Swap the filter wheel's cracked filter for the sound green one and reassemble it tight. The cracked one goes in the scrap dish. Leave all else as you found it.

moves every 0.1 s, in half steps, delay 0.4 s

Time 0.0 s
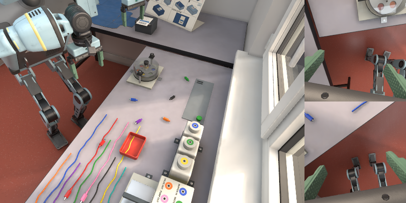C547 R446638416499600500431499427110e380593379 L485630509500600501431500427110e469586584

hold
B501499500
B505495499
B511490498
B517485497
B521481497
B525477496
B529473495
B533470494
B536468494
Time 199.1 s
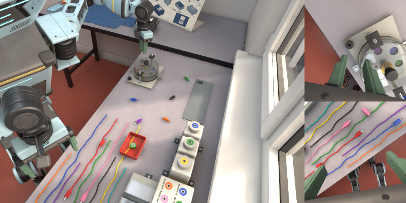C547 R443638318499600500426500433110e374593286 L499662493500600499561500420030e426599515

L500516498500474500500
L500504500500492500500
hold
L500500500
L500502500
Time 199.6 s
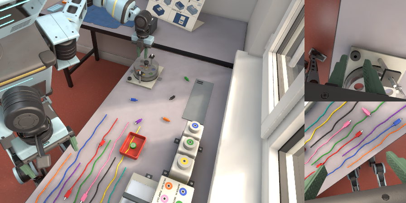C547 R443638318499600500426500433110e374593286 L499673494500600500594500467030e427599515

L500512498
L502520498
L502524500
L500524500
L500518500
L500512500
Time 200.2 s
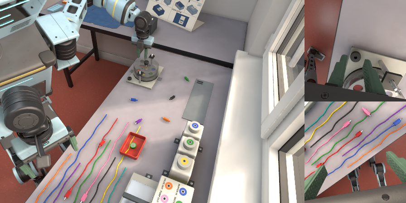C547 R443638318499600500426500433110e374593286 L499675494500600500595500468030e428599515

L500508500
hold
hold
L500500500500500500470
hold
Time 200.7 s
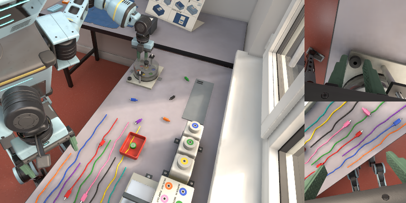C547 R443638318499600500426499433110e374593286 L499680494500600500595500468030e429600515

hold
hold
hold
hold
L500486500500496500500e494504502
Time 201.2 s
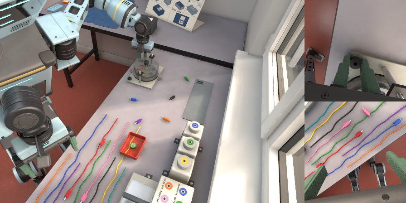C547 R443638318499600500426499433110e374593286 L499680494500600500595500468019e429600515

L500470500500486500500
L500444500500460500500
L502424500500432500500
L520412491500414500500e507462488
L541414482500408502500e533464484
L557426477498406502500e553464481
L561444475500412500500e555470479
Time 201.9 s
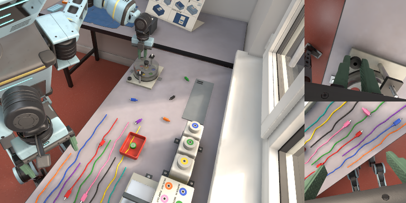C547 R443638318499600500426499433110e374593286 L499671494500600500599500489019e427596514

L539480484500434500500
L516512493500458500500
L504518500500480498500
L500512500
hold
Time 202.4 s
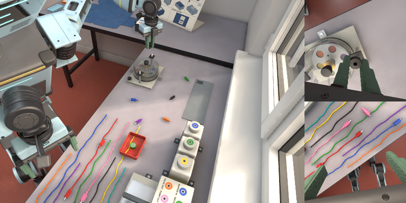C547 R443639318499600500426499433110e374593286 L511652489500600500576500565019e438588509

L500502500
hold
hold
L500510500500494500500
L502522500500488500500
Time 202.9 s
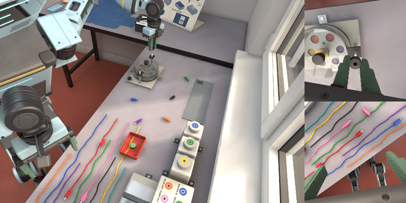C547 R443638318499600500426499433110e374593286 L512655488500600500566500575019e439588509

L502526500500488500500
L500526500500488500500
L500524500
L500522500
L500516500
L500512500
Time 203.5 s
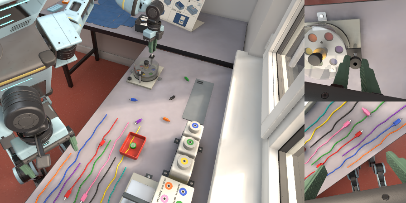C547 R443638318499600500426499433110e374593286 L512660489500600500560500580019e440588509

hold
hold
hold
L500502500500548500500e500516506
L500504500500598500500
